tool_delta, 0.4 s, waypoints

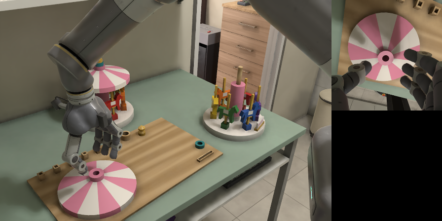R -183 513 647, 4 100 5, 54 -6 84, 59, tips 0 -42 176, 30 40 178, 0 40 178, -30 41 178. Base. Camera 635, 0 50 87, 100 -1 0

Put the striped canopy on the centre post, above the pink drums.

R500499515499501499494t500504500i500498500m500498500r500498500 B500500500
